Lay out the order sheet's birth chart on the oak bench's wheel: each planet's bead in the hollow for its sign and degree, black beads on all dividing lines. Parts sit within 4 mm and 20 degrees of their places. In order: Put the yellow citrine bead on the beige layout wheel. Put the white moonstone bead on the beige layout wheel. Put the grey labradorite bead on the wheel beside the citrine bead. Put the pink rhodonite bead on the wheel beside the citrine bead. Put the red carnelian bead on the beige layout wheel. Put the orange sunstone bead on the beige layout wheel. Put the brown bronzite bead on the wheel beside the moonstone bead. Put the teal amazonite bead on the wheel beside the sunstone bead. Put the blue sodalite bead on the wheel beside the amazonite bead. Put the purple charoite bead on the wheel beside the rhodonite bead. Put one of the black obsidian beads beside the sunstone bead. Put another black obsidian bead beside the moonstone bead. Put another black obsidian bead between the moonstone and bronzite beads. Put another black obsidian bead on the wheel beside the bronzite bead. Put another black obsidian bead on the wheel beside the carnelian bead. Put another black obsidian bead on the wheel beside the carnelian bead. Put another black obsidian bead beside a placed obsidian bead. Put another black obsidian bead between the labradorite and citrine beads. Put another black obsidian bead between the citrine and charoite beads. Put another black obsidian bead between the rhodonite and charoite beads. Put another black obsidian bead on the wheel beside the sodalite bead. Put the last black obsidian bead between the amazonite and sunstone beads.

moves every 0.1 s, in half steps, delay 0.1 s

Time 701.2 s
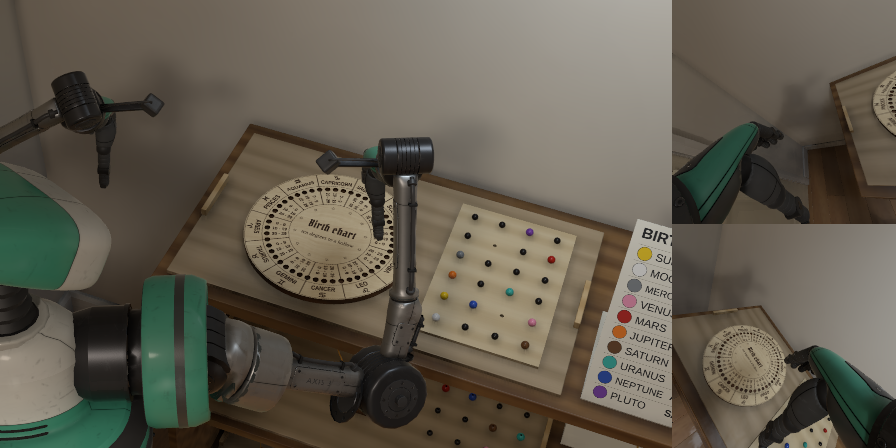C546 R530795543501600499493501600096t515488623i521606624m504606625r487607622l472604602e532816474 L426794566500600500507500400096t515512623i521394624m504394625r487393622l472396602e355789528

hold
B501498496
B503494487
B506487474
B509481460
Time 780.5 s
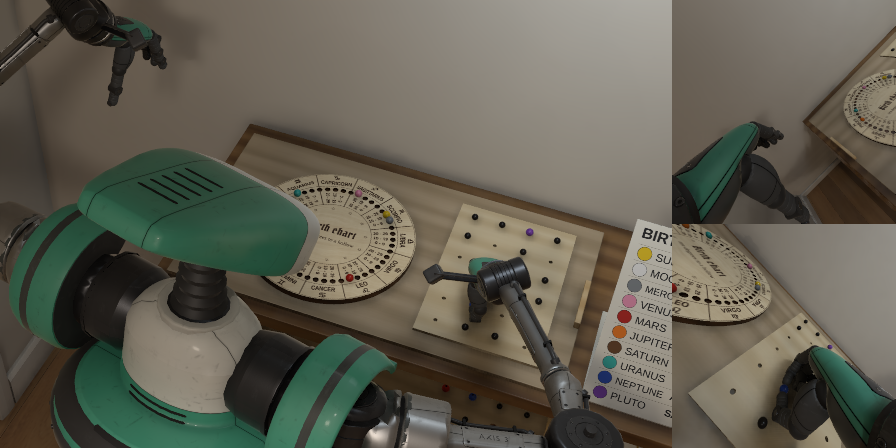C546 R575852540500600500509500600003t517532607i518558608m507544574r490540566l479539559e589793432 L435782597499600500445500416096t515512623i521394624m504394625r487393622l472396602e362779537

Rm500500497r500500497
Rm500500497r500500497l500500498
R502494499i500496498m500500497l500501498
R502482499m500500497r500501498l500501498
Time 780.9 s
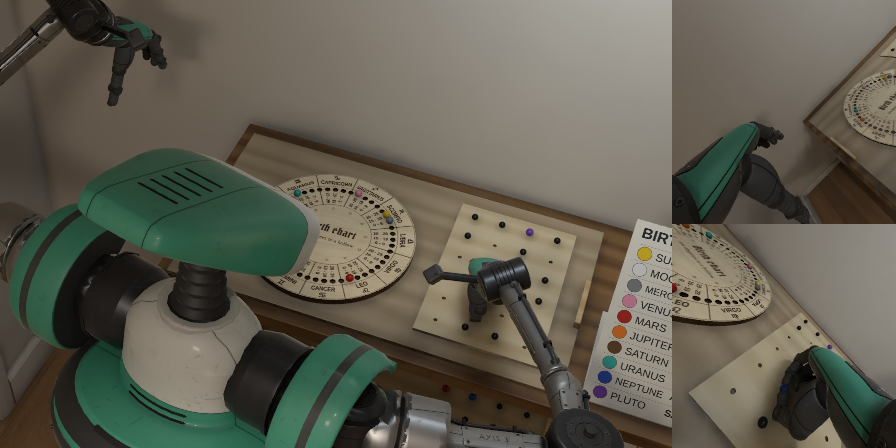C546 R575852539500600500509500600002t518534606i519557608m507544570r490540562l479539556e589793432 L435782597499600500445500416096t515512623i521394624m504394625r487393622l472396602e362779537

R497470502
R489462508
R476464522500502500500m500501499r499501498l500500499
R464472535500504500500
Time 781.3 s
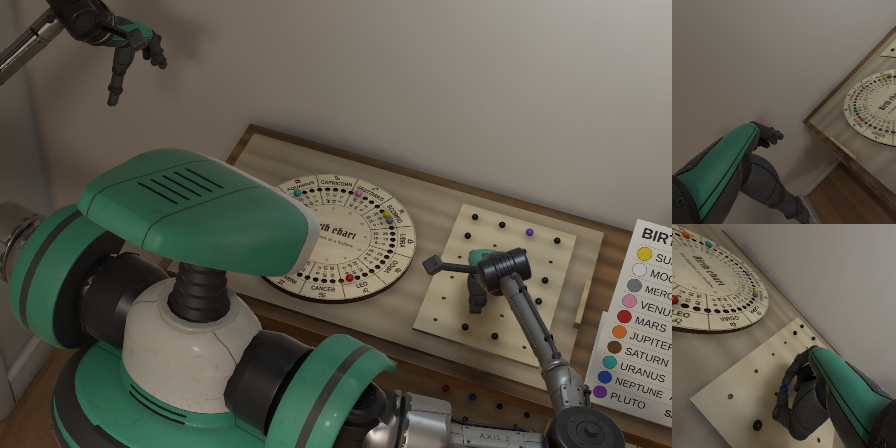C546 R574846540500600500509500600002t518534606i518557608m507544567r490541560l478540555e589792432 L435782597499600500445500416096t515512623i521394624m504394625r487393622l472396602e362779537

R448486551500506500500
R432494567500508500500e494506585
R422498577500510500500e487506600
R417498580500510500500
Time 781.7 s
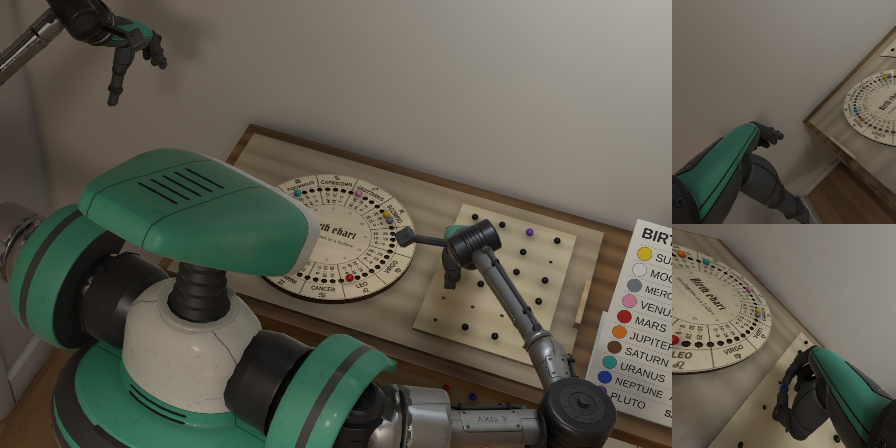C546 R563843552500600500514500599002t518534606i518557608m507545566r490541559l478540554e589793444 L435782597499600500445500416096t515512623i521394624m504394625r487393622l472396602e362779537

R417500577500510500500
R417498577500508500500
R419498579502508499500
R419498579502510499500e447500598
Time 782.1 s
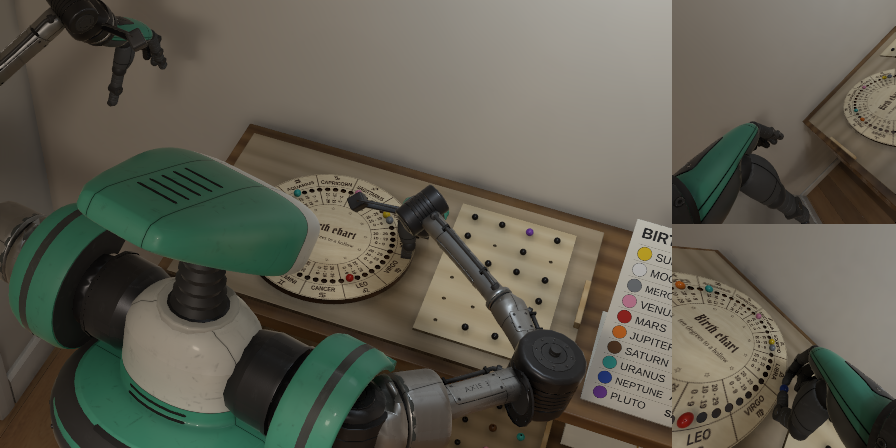C546 R546843567499600499520501598002t518534606i518557608m507545566r490541559l478540554e583795465 L435782597499600500446500416096t515512623i521394624m504394625r487393622l472396602e362778537

R419500579502510499500e440496596
R417498577500510500500
R417500577500508500500
R419498579502508499500
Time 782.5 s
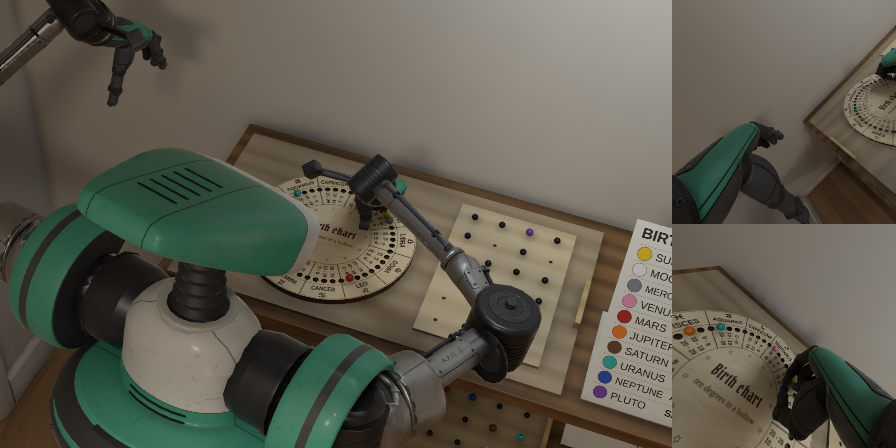C546 R530843583499600499527501596002t518534606i518557608m507545566r490541559l478540554e571795484 L435782597499600500446500416096t515512623i521394624m504394625r487393622l472396602e362778537

R422500577502508499500
R426502572502510499500e407492565
R438504561503508500500e415492550
R452506546503506500500e432494535
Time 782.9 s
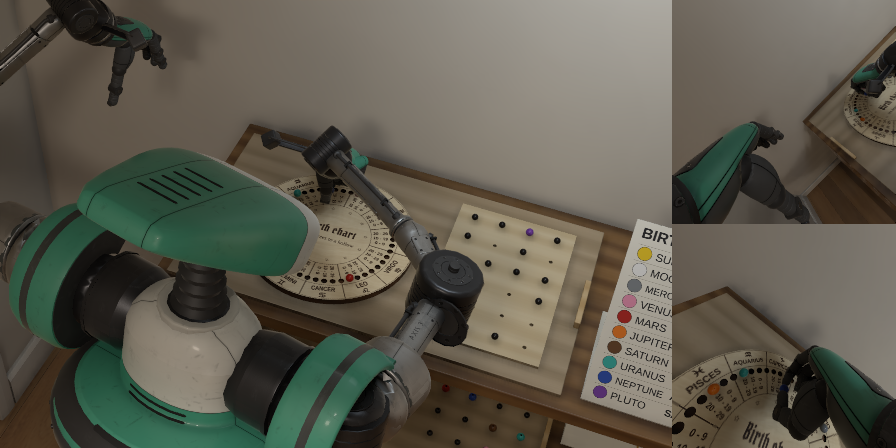C546 R513844600500600499533501594002t518534606i518557608m507545566r490541559l478540554e548794502 L435782597499600500446500416096t515512623i521394624m504394625r487393622l472396602e362779537

R470506531
R483506517500502500500
R492502510
hold
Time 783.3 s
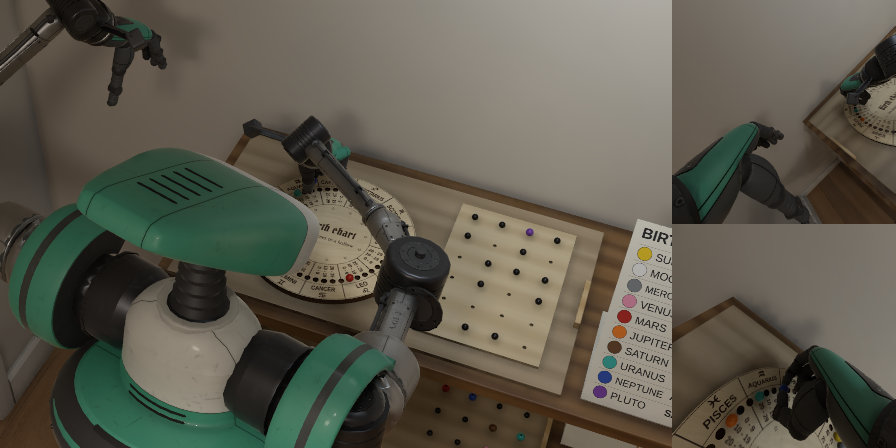C546 R508845604500600499534501594002t518534606i518557608m507545566r490541559l478540554e542794505 L435782597499600500446500416096t515512623i521394624m504394625r487393622l472396602e362779537

hold
hold
hold
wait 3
R501508502
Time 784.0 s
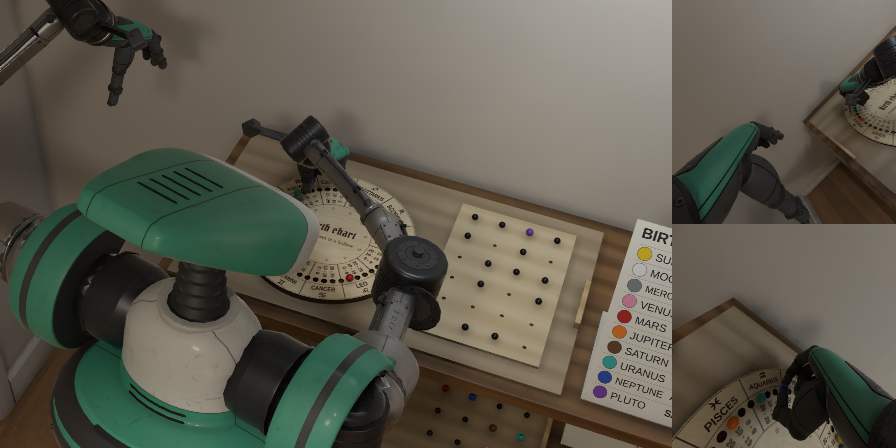C546 R508845604500600500534500594002t518534606i518557608m507545566r490541559l478540554e541794505 L435782597499600500445500416096t515512623i521394624m504394625r487393622l472396602e362779537

R501516502
R501522502
R500522500t500501499i500497498
R500518500t500501500i500499500
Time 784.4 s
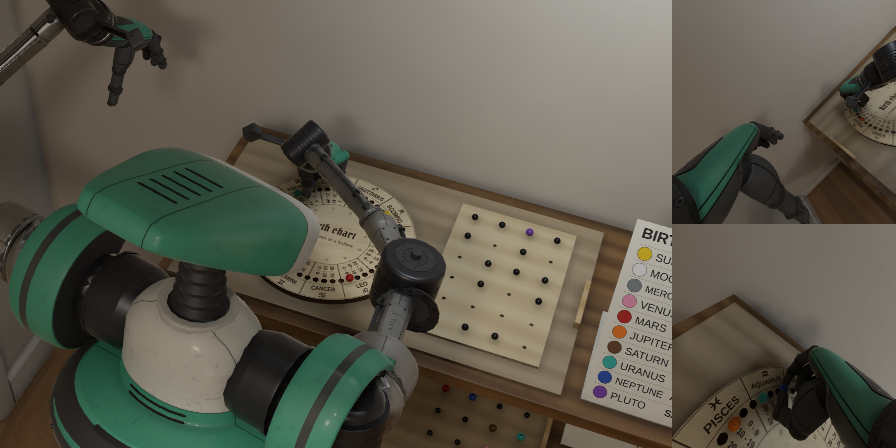C546 R508848605500600500534500594002t518534606i518557608m507545566r490541559l478540554e540795505 L435782597499600500446500416096t515512623i521394624m504394625r487393622l472396602e362779537

R500510500t500499500i500501500
R500504500t500498500i500501500
Rt500497500i500502499
Rt500497501i500502500
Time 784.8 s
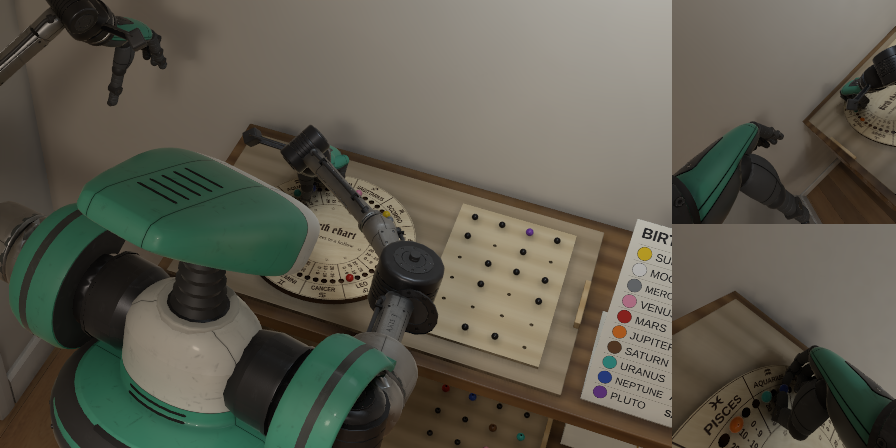C546 R508850605500600500534500594004t518532606i518559608m507545566r490541559l478540554e540796505 L435782597499600500446500416096t515512623i521394624m504394625r487393622l472396602e362779537

Rt500495500i499507500m500500501r500500501l500500501
Rt500497500i499506500m500499504r500499504l500500502
Rt500499499m500499505l500500503
Rm500499505r500499505
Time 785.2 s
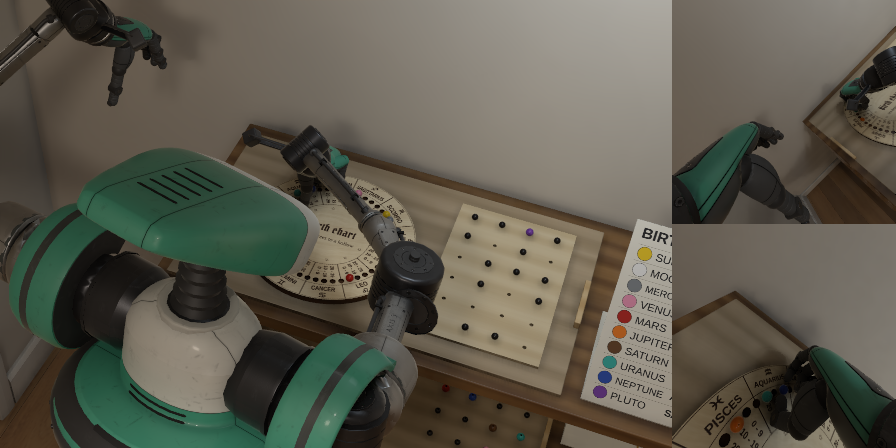C546 R508850605500600500534500594012t517528607i517565608m507544569r490541561l478540555e540796505 L435782597499600500445500416096t515512623i521394624m504394625r487393622l472396602e362779537

R500494500m499500504
R500484500l501500502
R505474497r500500502
R514468495500502500500m500500501
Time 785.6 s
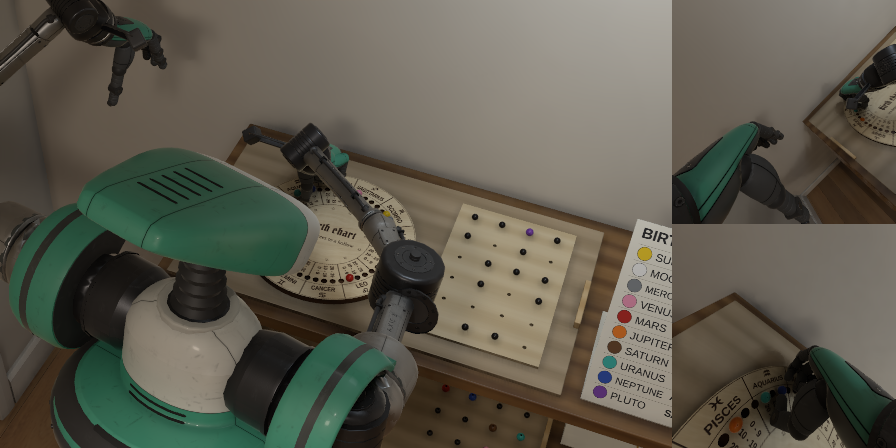C546 R508848605500600500534500594011t518528606i517566608m506543573r490540565l478540557e540796505 L435782597499600500445500416096t515512623i521394624m504394625r487393622l472396602e362779537

R533470491500504500500t500499501i500501500l500499501
R552476488500508500500
R577486480500510500500t500499500
R599494474500512500500l501500501e564492470
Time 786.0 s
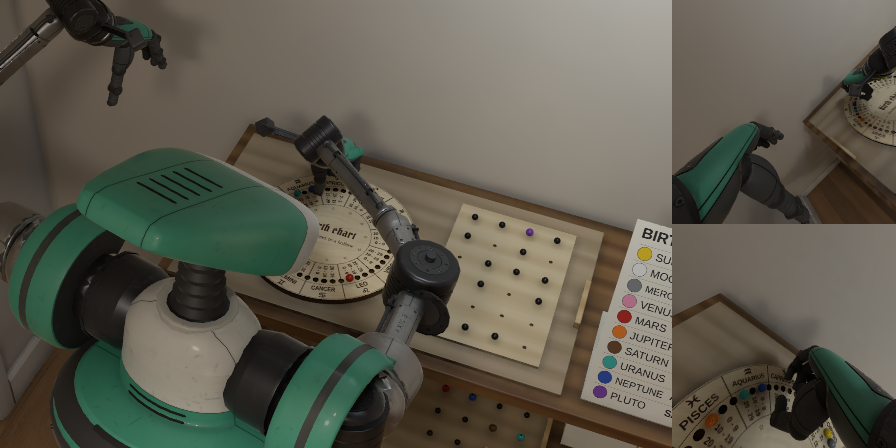C546 R518843602500600500539500592012t518527607i517567608m506543574r490540566l478539559e547794503 L435782597500600500445500416096t515512623i521394624m504394625r487393622l472396602e362779537

R614498471500514500500l501500501
R619498471500516500500
R619500471500516500500
R619500471500516500500
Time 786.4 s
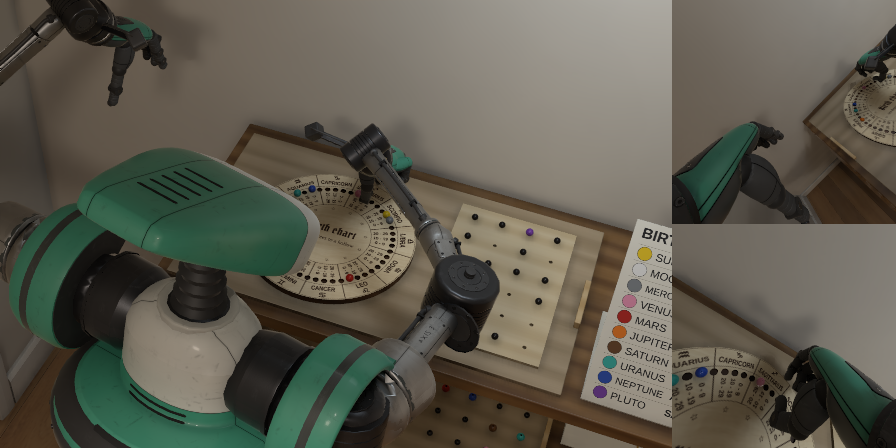C546 R538843597500600500547500588013t518527606i517567608m506543574r490540566l479539560e558793497 L435782597500600500445500416096t515512623i521394624m504394625r487393622l472396602e362778537

R617500472500514500500e547496460
R617498472500514500500
R617498472500516500500
R617500469498516501500
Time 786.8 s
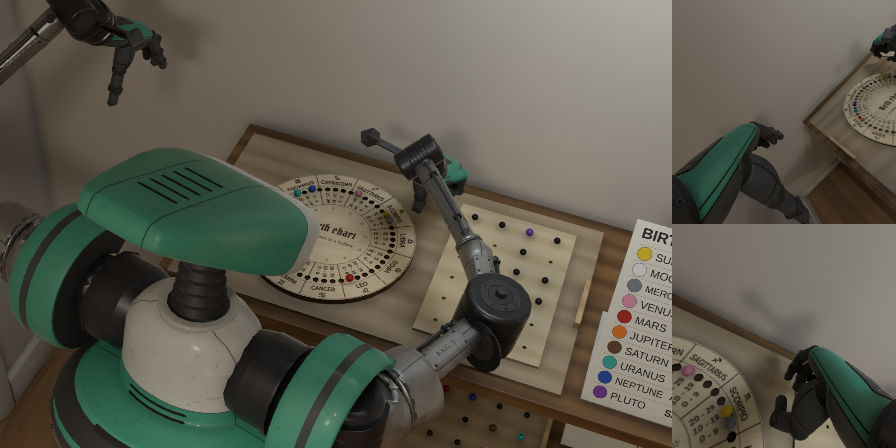C546 R562843592500600501556499583013t518527606i517567608m506543574r490540566l479539560e568793488 L435782597500600500445500416096t515512623i521394624m504394625r487393622l472396602e362778537

R617500472500516500500
R619498471500516500500e524492471
R614502471500514500500e520492476
R608504473500514500500
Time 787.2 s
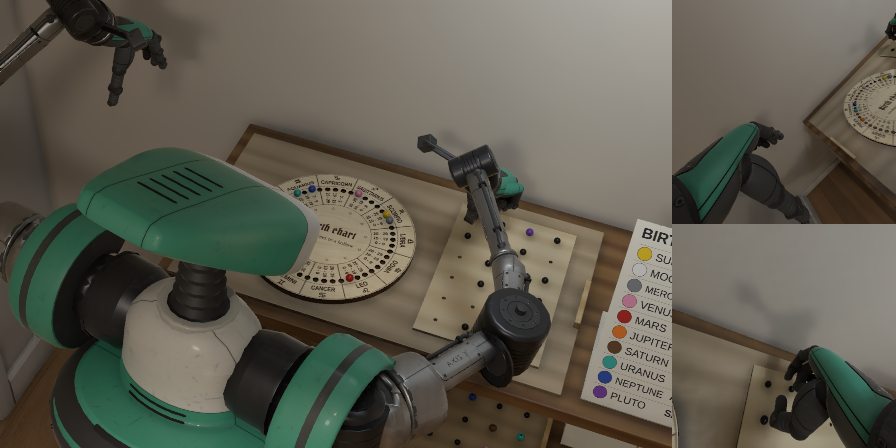C546 R586843586500600500565500576013t518527606i517567608m506543574r490540566l479539560e573793482 L435782597499600500445500416096t515512623i521394624m504394625r487393622l472396602e362778537

R589512477500512500500
R569512483502510499500
R546512489
R527510493499504498500
